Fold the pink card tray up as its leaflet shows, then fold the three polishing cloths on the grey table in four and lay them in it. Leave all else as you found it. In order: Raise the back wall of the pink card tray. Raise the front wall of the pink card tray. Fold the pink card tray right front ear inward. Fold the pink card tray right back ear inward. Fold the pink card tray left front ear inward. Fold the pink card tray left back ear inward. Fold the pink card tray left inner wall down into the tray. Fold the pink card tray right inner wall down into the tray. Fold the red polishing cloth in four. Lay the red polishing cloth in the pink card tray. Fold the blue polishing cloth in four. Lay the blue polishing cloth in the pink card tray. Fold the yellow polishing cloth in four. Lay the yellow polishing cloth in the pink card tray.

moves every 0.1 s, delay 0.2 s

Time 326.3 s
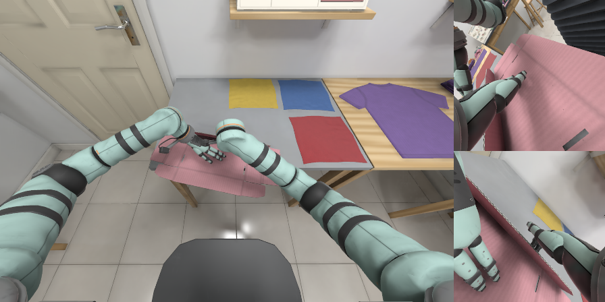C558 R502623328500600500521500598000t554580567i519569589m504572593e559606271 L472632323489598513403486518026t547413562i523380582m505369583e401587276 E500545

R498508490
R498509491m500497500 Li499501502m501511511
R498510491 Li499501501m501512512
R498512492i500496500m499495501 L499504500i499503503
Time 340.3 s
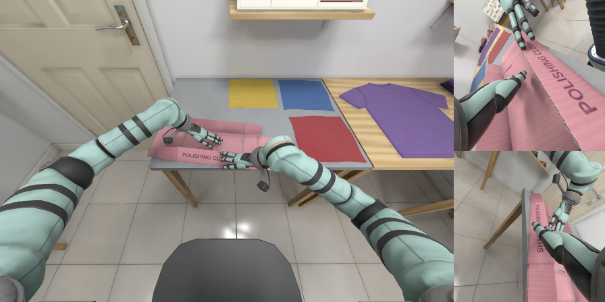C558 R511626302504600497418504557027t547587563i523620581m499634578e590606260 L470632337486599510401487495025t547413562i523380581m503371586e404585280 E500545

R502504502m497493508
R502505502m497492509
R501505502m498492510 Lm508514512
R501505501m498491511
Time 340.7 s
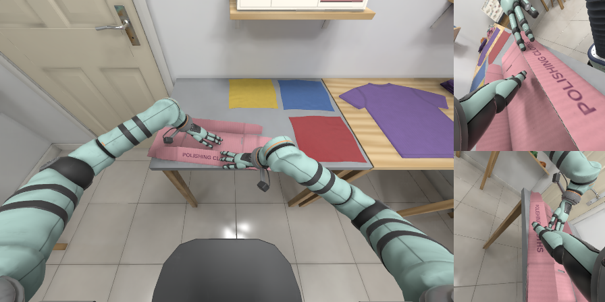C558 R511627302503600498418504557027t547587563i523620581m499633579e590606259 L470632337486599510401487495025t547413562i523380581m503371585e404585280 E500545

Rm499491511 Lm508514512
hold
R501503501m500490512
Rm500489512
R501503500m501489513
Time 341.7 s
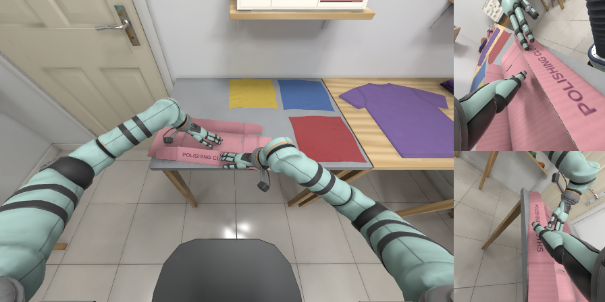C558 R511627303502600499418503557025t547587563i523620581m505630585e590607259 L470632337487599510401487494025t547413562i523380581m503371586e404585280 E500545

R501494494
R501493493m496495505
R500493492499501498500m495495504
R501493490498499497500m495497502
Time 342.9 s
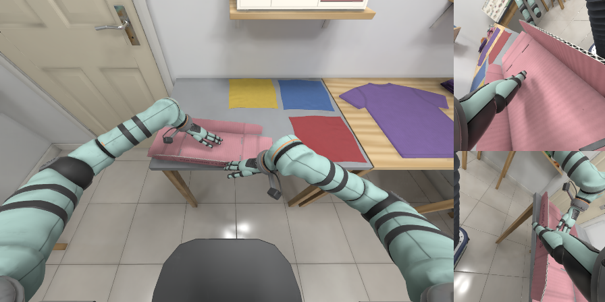C558 R516621292514599493414516548022t547587563i523620581m501623591e595600263 L470632337487599510401487494025t547413562i523380581m504371586e404585280 E500545

R517498495497494495500m502502498e509491501
R520499496497494495500e512490498
R523500496498495495500e515490494
R527501497499496495500e518491490
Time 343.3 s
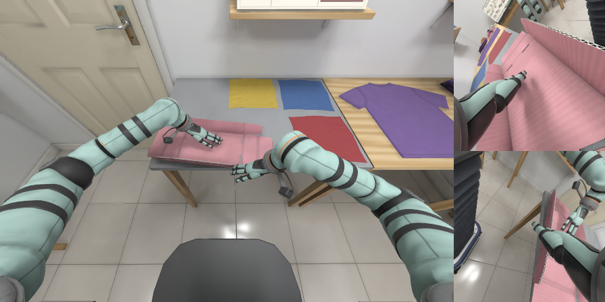C558 R523620290522597490411524539025t547587563i523620581m503629585e599596264 L470632337487599510401487494025t547413562i523380581m504371586e404585280 E500545

R529502497498496496500e519491487
R528501499498495496500e517491488 Lm507513511
R525501501498495496500
R518501503499496496500
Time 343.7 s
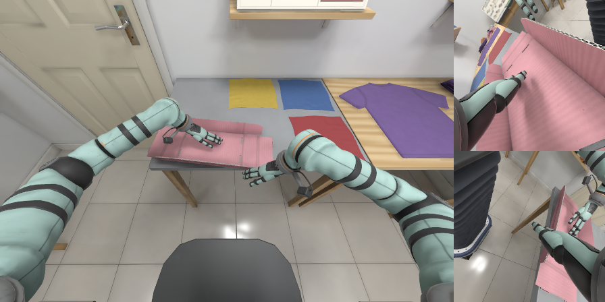C558 R535621289529595490411531532025t547587563i523620581m504629585e607592259 L470632337487599510401487494025t547413562i523380581m504371586e404585280 E500545

R511500506499496496500
R506498511499496496500 Lm507514512
R503496515499497496500
R503494518499497497500
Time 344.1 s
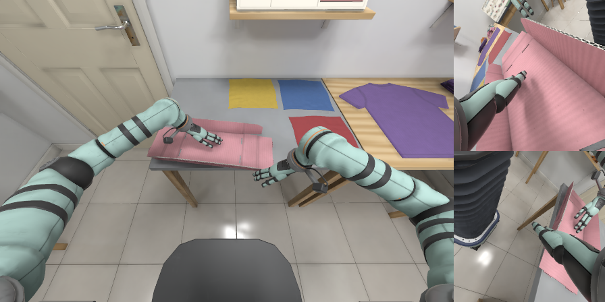C558 R543622290535593490410537525025t547587563i523620581m504629585e611588257 L470632337486599510401487494025t547413562i523380581m504371586e404585280 E500545

R503493519500498498500
R502494519500498498500
R500495518500497498500
R497496518500497499500e489502511 Lm507514513
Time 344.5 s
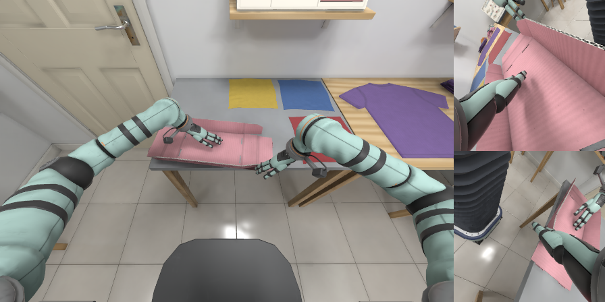C558 R545620298540591490411541521025t547587563i523620581m504629585e609585262 L470632337486599510401487494025t547413562i523380581m504372586e404585280 E500545

R495496518501497500500m499499500
R493496517501497500500
R491496515m498500500 Lm506514512
R488496514
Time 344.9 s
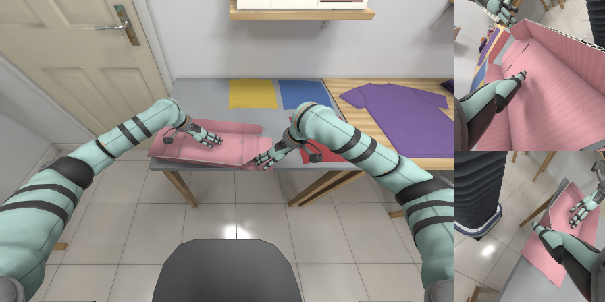C558 R545618306542591492411542516025t547587563i523620581m505628586e605584267 L470632337486599510401487494025t547413562i523380581m504371586e404585280 E500545

R486497513
R485498511
R484498509m499501499 Lm506513512
R483499508
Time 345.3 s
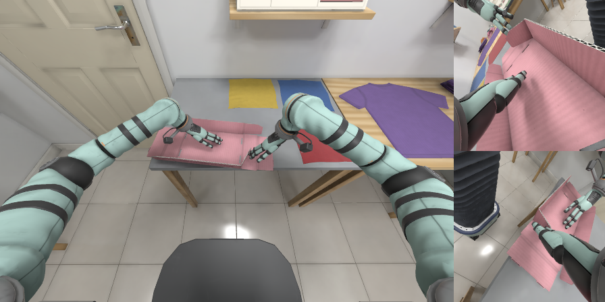C558 R540618313542590493411543515024t547587563i523620581m503628587e599584273 L470632337487599510401487494025t547413562i523380581m504372586e404585280 E500545

R482499507
R482499505m500501499
R483500502e484505507
R484500500i500500501m500501499e485506505
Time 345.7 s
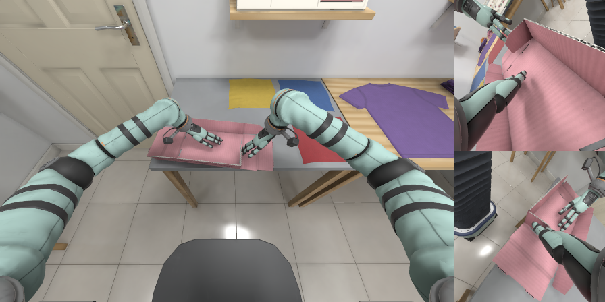C558 R532617317542590493411543515025t547587563i523620581m503628586e593584278 L470632337486599510401487494025t547413562i523380581m504371585e404585279 E500545

R485500498m501500500
R488500496i500500499
R491500495
R493500495i499498502
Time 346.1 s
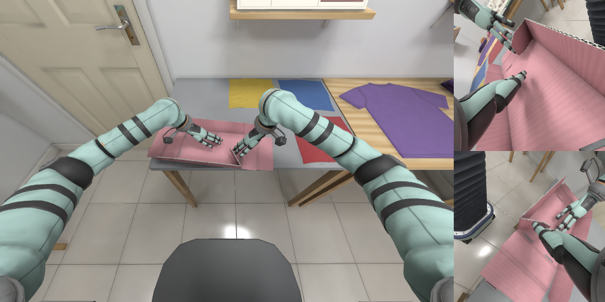C558 R525618317542590493411543515025t547587563i523620582m503629585e587585280 L470632337486599510401487495025t547413562i523380581m504371586e404585279 E500545

R495500496i500502497
R497500497
R498499498i501504494
R499499499i501504494
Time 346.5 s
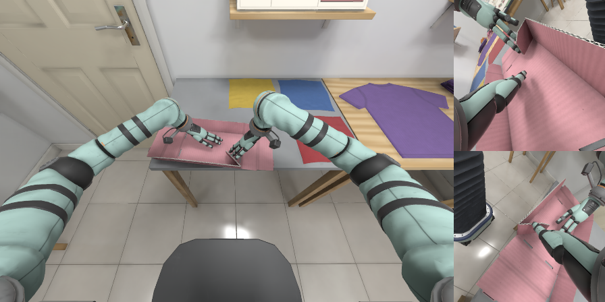C558 R522618315542591493411542515023t547587563i521617586m504629586e586585281 L470632337486599510401487495025t547413562i523380581m504371585e404585279 E500545

Ri501504494
Ri502503494 Lm507514512
Ri502503494
Ri501502494
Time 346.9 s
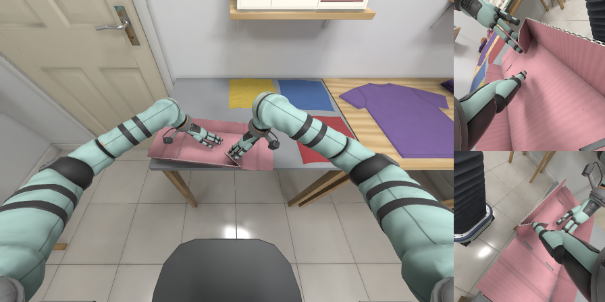C558 R522619315542591493411542515024t547587563i522619583m504629586e585585281 L470632337486599510401487495025t547413562i523380581m504371585e404585279 E500545

R498499498
R496499496500500499500
R495498495499500498500i501500497
R494498494499499498500i501501498
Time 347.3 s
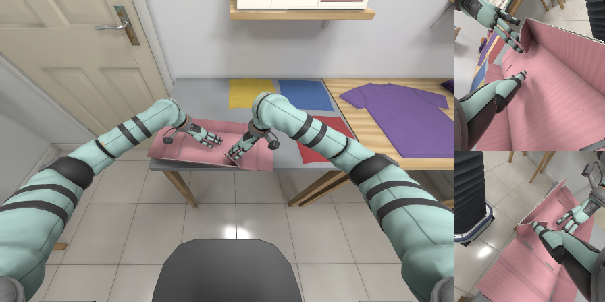C558 R521619315542591493411542515025t547587563i523621580m504629586e585585281 L470632337487599510401487495025t547413562i523380581m504371586e404585279 E500545

R495498495i501501499 Lm507513512
R497499497500500499500i501501500
R500499499i501500501
R503498502
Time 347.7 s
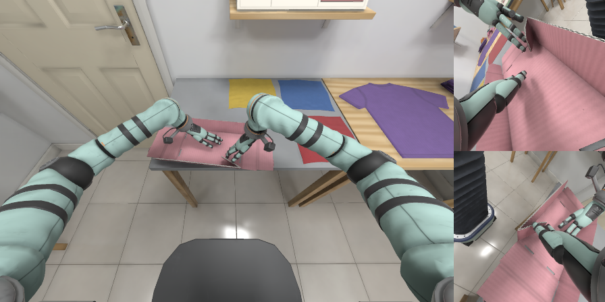C558 R519618313544589493412545515025t547587563i523621577m504629586e584584283 L470632337487599510401487495025t547413562i523380581m504371585e404585279 E500545

R506498506500500501500i500500502
R509498508500500502500i500500502
R512497508501500502500
R515496506501500502500i499498503 Lm507514513
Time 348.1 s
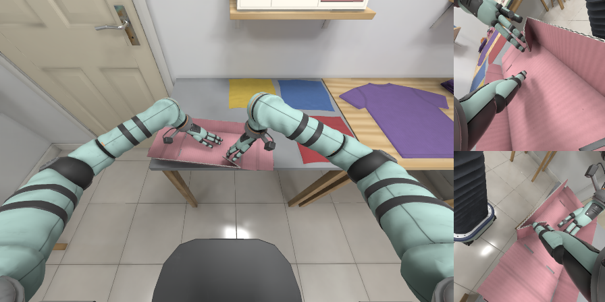C558 R520618314544589492412545515026t547587563i523622578m504629586e584584283 L470632337486599510401487494025t547413562i523380581m504371585e404585279 E500545

R518496503i499499502
R521495500e513500493
R522496497
R521497494
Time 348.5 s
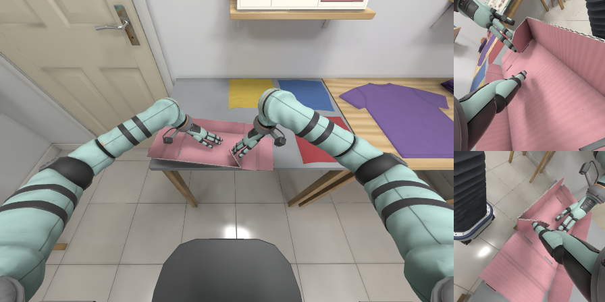C558 R526617316541591493411542515025t547587563i522621581m504629586e589584280 L470632337487599510401487495025t547413562i523380581m504371585e404585279 E500545

R520498491
R519498490
R518498492
R517498498
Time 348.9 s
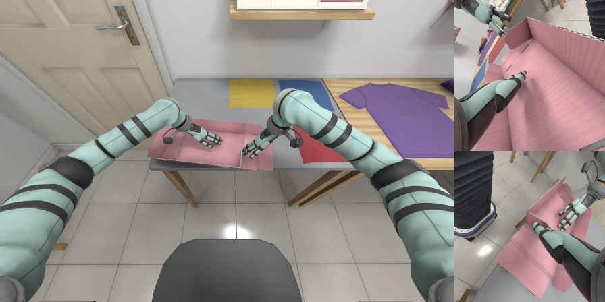C558 R536616314541591494411542515025t547587563i522621581m504629586e597583276 L470632337487599510401487495025t547413562i523380581m504371586e404585279 E500545

R516499508
R517499518e499501500
R518498526e495501504
R518498531
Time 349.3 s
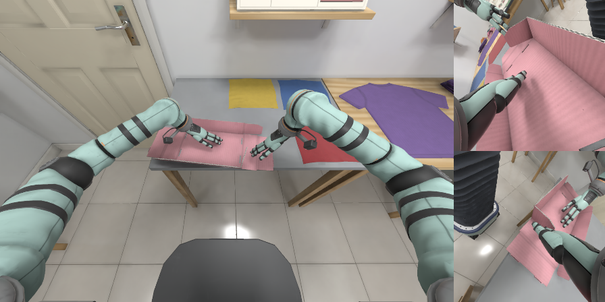C558 R543616314541591493411542515025t547587563i522621581m504629586e602582272 L470632337487599510401487494025t547413562i523380581m504371586e404585280 E500545

R517498535 Lm507514512
R516498536
R515498535
R515498534
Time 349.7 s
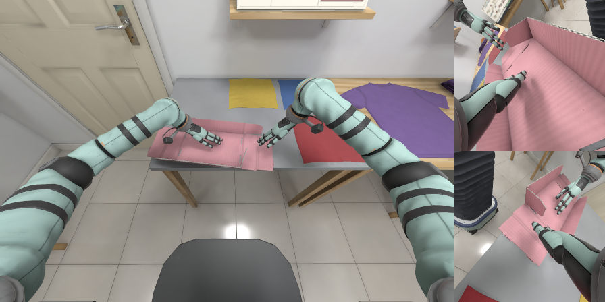C558 R551615327541591492411542515025t547587563i522621581m504629586e599581275 L470632337487599510401487494025t547413562i523380581m504371586e404585279 E500545

R515499536
R513500535
R510500528
R505500519 Lm507513511
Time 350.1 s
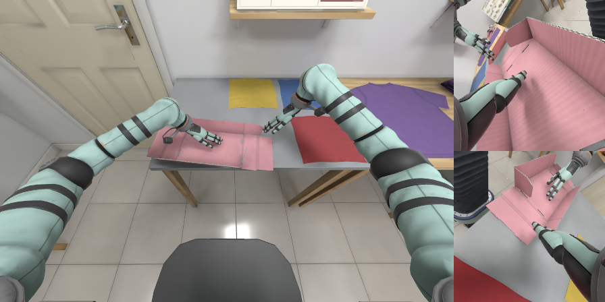C558 R558615343541591492410542515025t547587563i522621581m504629586e592578281 L470632337487599510401487495025t547413562i523380581m504372586e404585279 E500545

R498502510
R491504504
R486507502 Lm507513512
R483508503 Lm507514512
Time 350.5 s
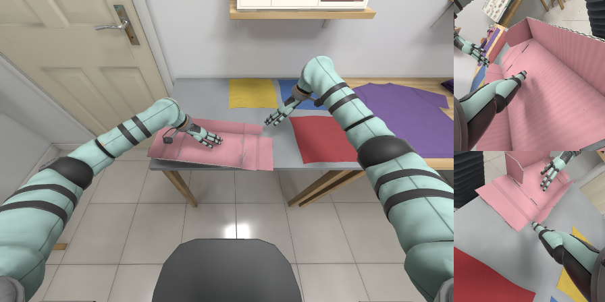C558 R561616352541591492411542515025t547587563i522621581m504629586e586575286 L470632337487599510401487495025t547413562i523380581m504371586e404585279 E500545

R483507503
R485506502 Lm507514513
R490504501
R494502500
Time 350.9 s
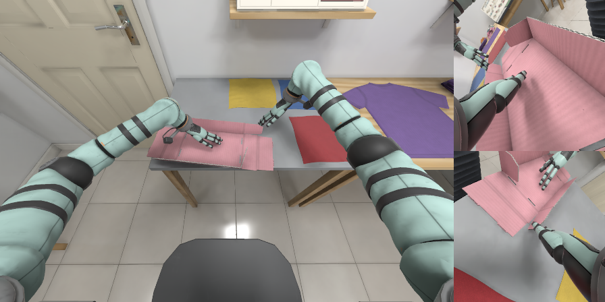C558 R554620353542591493411542515025t547587563i522621581m504629586e581577287 L470632337486599510401487494025t547413562i523380581m504371585e404585279 E500545

hold
hold
R500498497
R501498494
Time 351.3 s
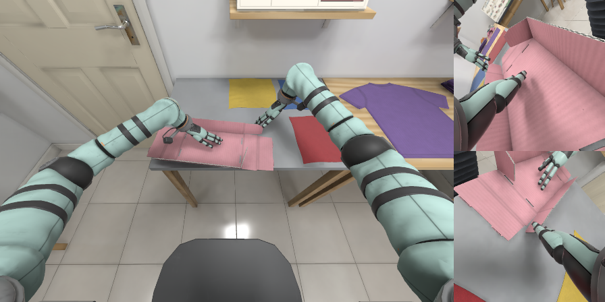C558 R551622354542591493411542515025t547587563i522621581m504629586e578577288 L470632337487599510401487495025t547413562i523380581m504371586e404585279 E500545

R501497491
R500496488
R499496484499500499500
R499496482
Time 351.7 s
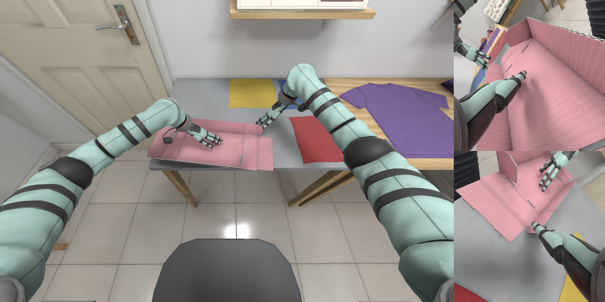C558 R551621352542591493411542515025t547587563i522621581m504629586e581578287 L470632337487599510401487495025t547413562i523380581m504371586e404585279 E500545

R497495482499500499500e507506494
R495494482499500498500i501500501 Lm506513512
R492494483499500497500
R490494484499500497500
